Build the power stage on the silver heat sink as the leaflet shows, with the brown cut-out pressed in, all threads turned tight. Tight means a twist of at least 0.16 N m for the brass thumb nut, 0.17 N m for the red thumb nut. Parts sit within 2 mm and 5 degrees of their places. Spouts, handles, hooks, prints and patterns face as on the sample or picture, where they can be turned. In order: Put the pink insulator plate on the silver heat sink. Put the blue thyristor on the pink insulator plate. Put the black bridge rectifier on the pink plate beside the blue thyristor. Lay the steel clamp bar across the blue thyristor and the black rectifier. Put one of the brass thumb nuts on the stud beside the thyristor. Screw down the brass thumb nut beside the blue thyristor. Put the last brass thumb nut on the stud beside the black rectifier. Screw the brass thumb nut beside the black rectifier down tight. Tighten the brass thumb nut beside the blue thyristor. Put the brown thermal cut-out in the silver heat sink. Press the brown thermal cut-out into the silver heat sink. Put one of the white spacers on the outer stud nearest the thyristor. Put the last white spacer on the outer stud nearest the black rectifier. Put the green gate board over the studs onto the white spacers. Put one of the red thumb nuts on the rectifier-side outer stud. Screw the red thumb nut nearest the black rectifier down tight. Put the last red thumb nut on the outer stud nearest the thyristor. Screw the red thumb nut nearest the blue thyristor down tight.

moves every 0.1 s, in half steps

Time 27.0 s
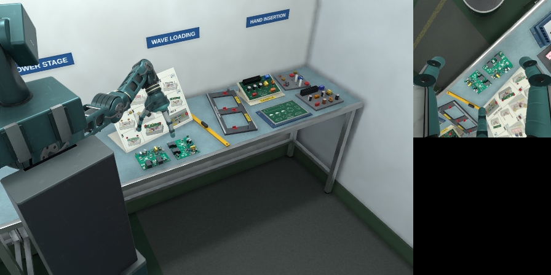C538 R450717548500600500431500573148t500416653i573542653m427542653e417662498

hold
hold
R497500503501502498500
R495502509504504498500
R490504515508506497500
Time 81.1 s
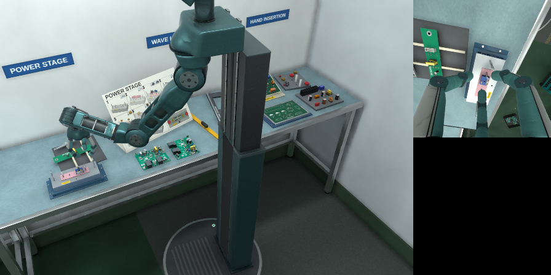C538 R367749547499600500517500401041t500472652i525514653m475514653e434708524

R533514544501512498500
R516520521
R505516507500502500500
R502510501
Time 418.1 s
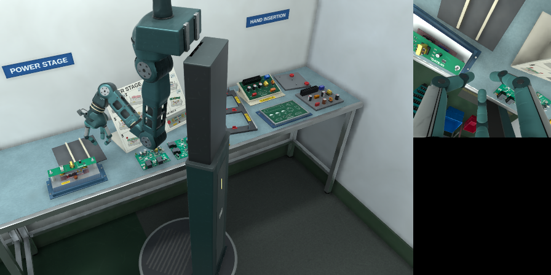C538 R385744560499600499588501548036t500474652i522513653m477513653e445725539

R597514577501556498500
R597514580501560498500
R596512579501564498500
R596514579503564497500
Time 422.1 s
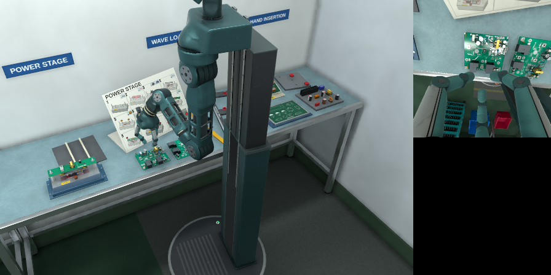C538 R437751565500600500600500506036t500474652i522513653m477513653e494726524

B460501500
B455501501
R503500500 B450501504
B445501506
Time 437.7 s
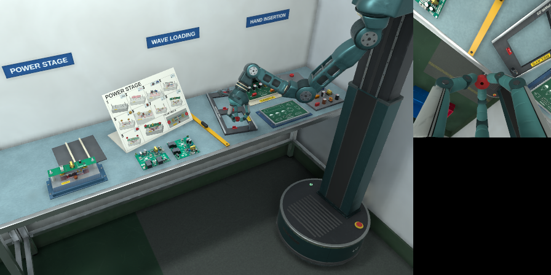C538 R536746600499600500580500560022t500481652i517510652m483510652e612710601

Ri491493495m509492495 B534500497
Ri491493495m509492495 B538500496
Ri491493495m509492495 B542500496
Ri491493495m509492495 B547500495
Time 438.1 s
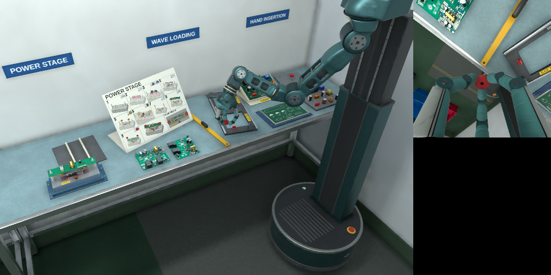C538 R520746592500600500581500559022t500481652i517510652m483510652e598710594

Ri491493495m509492495 B551499494
Ri491492495m509492495 B554499493
Ri491492495m509492495 B557499495
Ri491492495m509492495 B561500495
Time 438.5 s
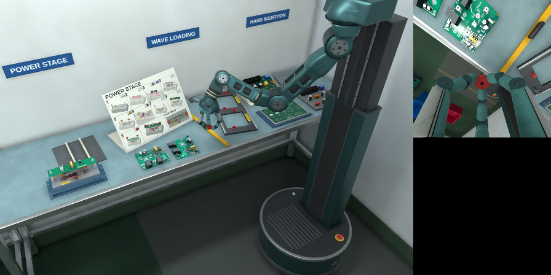C538 R502746584500600500582500558022t500481652i516510652m483510652e578710584

Ri491492495m509492495 B564500494
Ri491492495m509492495 B567499492
Ri491492495m509492495 B569499491
Ri491492495m509492495 B571499493
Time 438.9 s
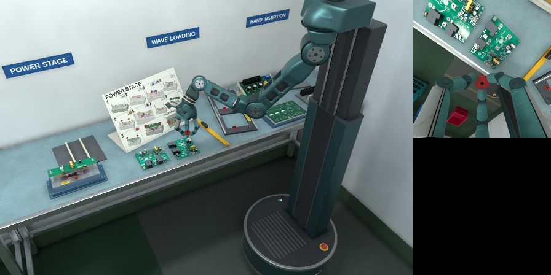C538 R474746572500600500583500556022t500481652i516510652m483510652e553710571

Ri491492495m509492495 B572499493
Ri491492495m509492495 B573499492
Ri491492495m509492495 B574499493
Ri491492495m509492495 B575500493
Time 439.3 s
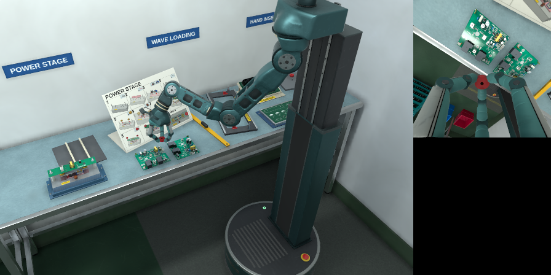C538 R445746561500600500584500554022t500481652i516510652m483510652e525710558

Ri491492495m509492495 B575499492
Ri491492495m509492495 B575499490
Ri491492495m509492495 B575499491
Ri491492495m509492495 B574500493
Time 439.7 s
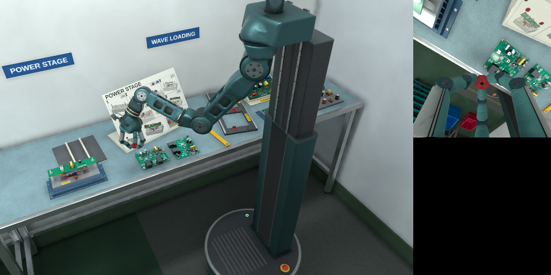C538 R416746551500600500586500551022t500481652i516510652m483510652e495710546

Ri492492495m509492495 B572500493
Ri492492495m509492495 B571499492
Ri492492495m509492495 B569499491
Ri491492495m509492495 B567499493
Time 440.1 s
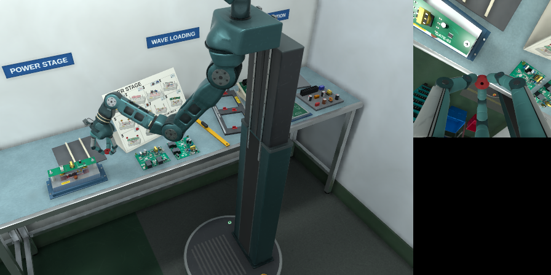C538 R389746541500600500587500549022t500481652i517510652m483510652e467710535

Ri491492495m509492495 B564500494
Ri492492495m509492495 B561500494
Ri492492495m509492495 B557500493
Ri492492495m509492495 B554500493
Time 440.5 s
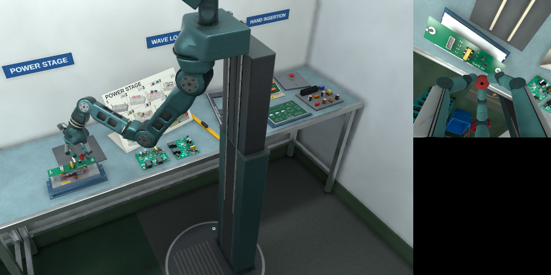C538 R365746534500600500588500548022t500481652i517510652m483510652e443710525

Ri492492495m509492495 B551500494
Ri492492495m508492495 B547500494
Ri492492496m508492496 B542500494
Ri492492496m509492496 B538500495
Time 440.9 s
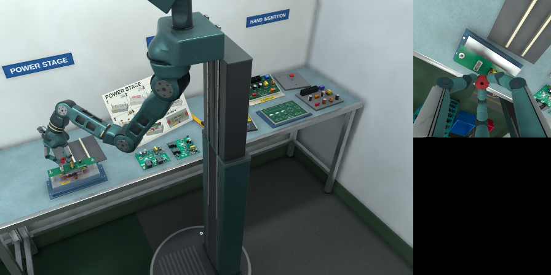C538 R347746529500600500589500546022t500481652i517510652m483510652e424710519

Ri492492496m509492496 B533500496
Ri491492495m509492495 B528500496
Ri491492496m509492495 B523500497
Ri491492496m509492495 B519500498
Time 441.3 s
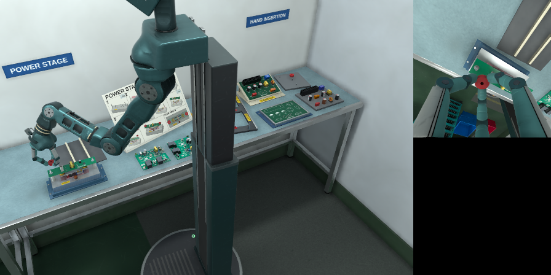C538 R336746526500600500589500545022t500481652i517510652m483510653e412710515

Ri491492495m509492495 B514500498
Ri491492495m509492495 B509500498
Ri491492495m509492495
Ri491492495m509492495
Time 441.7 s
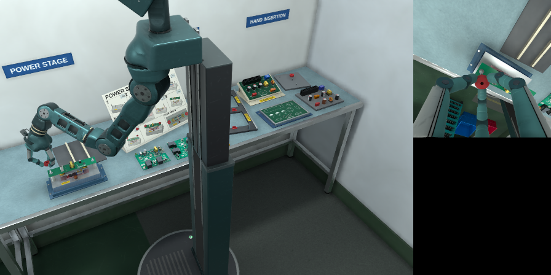C538 R333746525500600500589500545022t500481652i517510652m483510653e408710513

Ri491492495m509492495
Ri492492495m509492495
Ri492492495m509492495
Ri492492495m509492495
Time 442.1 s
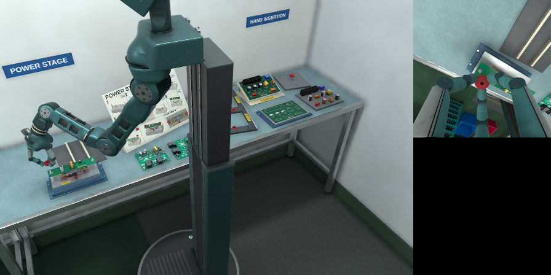C538 R334746525500600500589500545022t500481652i517510652m483510653e408710513

Ri492492495m509492495
Ri492492495m509492495
Ri492492495m509492495
Ri492492496m509492495
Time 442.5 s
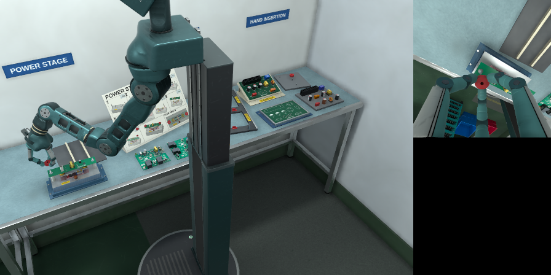C538 R334746525500600500589500545022t500481652i517510652m483510653e408710513

R500502500i492492496m509492495
R498510499i492492496m509492495
R498518496i491492495m509492495
R500522494i491492495m509492495
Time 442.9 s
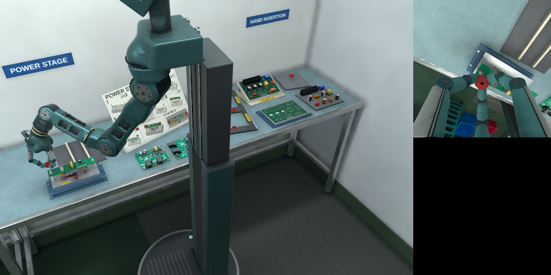C538 R333748525500600500589500545022t500481652i517510652m483510653e409711513

R501522496i491492495m509492495
R500514497i491492495m509492495
Ri491492495m509492495
Ri491492495m509492495
Ri491492495m509492495
Ri491492495m509492495
Ri491492495m509492495
Ri491492495m509492495
Ri491492495m509492495
Ri491492495m509492495
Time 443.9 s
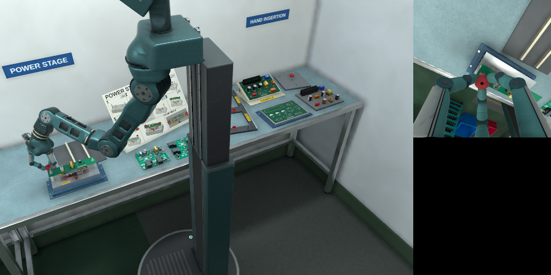C538 R333751524500600500589500545022t500481652i517510652m483510653e410711513

R499504502i491492495m509492495
R499508502i491492495m509492495
R499508502i491492495m509492495
R500508500i491492495m509492495
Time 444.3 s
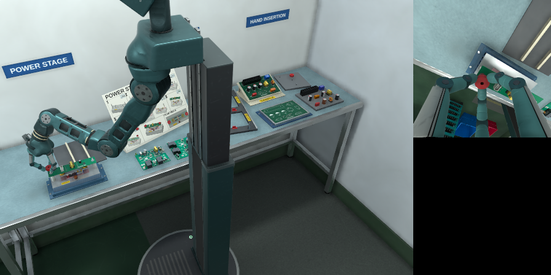C538 R333752525500600500589500545022t500481652i517510652m483510653e410711513

R500508500i491492495m509492495
R500508500i491492495m509492495
Ri492492495m509492495
Ri492492495m509492495
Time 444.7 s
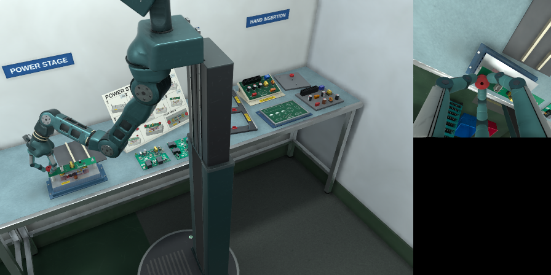C538 R333753525499600500589500545022t500481652i517510652m483510652e410711513

Ri492492495m508492495
Ri492492495m508492495
Ri492492495m508492495
R501500498i492492496m509492496
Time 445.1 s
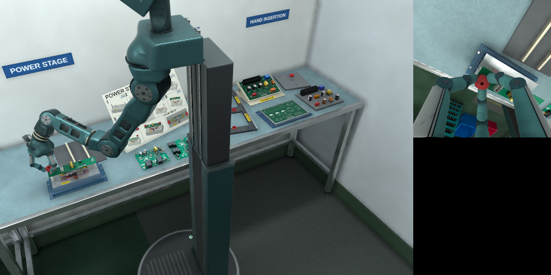C538 R333753525500600500589500545022t500481651i517510652m483510652e410711513

R501496498i492492496m508492496
R500492500i492492496m509492496
R500488500i492491495m509492495
Ri492491495m509492495
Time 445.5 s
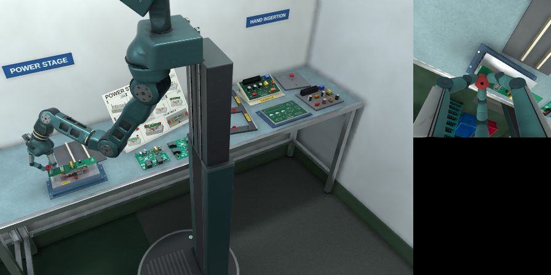C538 R333752524500600500589500545022t500481651i517510652m483510652e410711513

Ri492491496m509492495
Ri492492496m509492495
Ri492491496m509492495
Ri492491495m509492495
Ri492491495m509492495
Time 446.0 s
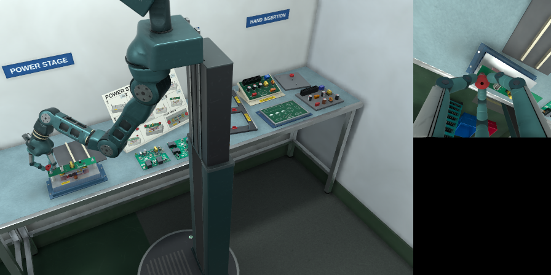C538 R333751524500600500589500545022t500481651i517510652m483510652e410711513

Ri492491495m509492495
Ri492491495m509492495
R500500500498500499500i492491495m509492495
R500502500i492491495m509492495
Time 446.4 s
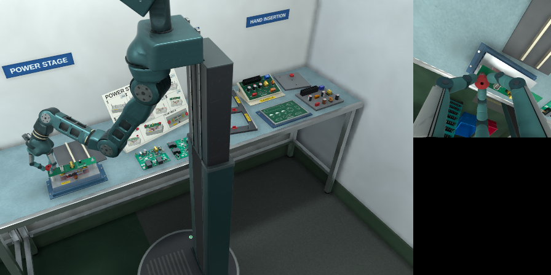C538 R333751524500600500589500545022t500481652i517510652m483510652e409711513

R500506500i492491495m509492495
R500508500i492491495m509492495
R500508500i492491495m509492495
R500508500i492491495m509492495
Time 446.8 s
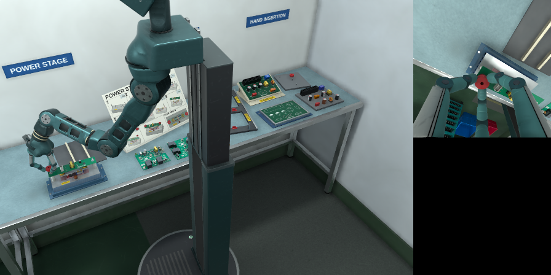C538 R333753524500600500589500545022t500481652i517510652m483510652e410711513

R500506500i492491495m509492495
R500504500i492491495m509492495
R500504500i492491495m509492495
Ri492491495m509492495
